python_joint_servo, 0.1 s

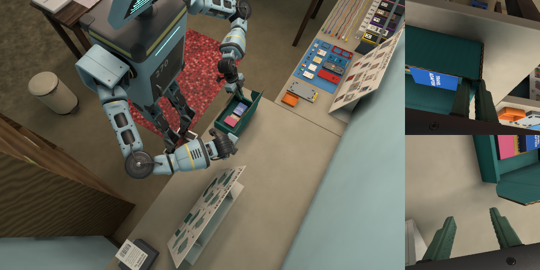R joints 80 41 -82 92 88 -64 54, 494 -144 129, 5 41 -91, 11 90 42, 51. L joints 64 47 -91 124 22 -74 80, 402 175 58, 52 -5 -85, 10 99 0, 9. Torso joints 506. Base. Camera 586 -521 1120, -22 34 -92, 87 50 -3
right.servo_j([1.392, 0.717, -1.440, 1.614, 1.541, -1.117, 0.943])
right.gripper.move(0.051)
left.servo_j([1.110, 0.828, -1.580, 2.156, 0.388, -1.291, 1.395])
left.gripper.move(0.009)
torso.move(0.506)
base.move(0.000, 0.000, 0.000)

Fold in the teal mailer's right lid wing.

right.servo_j([1.411, 0.628, -1.465, 1.570, 1.535, -1.110, 0.984])
left.servo_j([1.110, 0.826, -1.581, 2.157, 0.386, -1.296, 1.398])
left.gripper.move(0.000)
